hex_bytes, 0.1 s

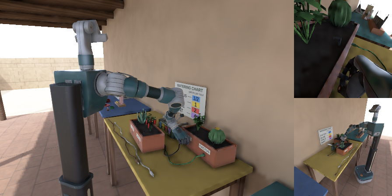R 277 596 1066, 32 94 15, 40 1 -92, 1, tips 17 35 106, 19 57 107, 6 45 63, -10 43 55, -22 42 51. Base. Camera 626, 0 23 97, 100 1 0

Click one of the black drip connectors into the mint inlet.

8067F08037D681186CFFF800800800800800800800800800800800800800800800800800800
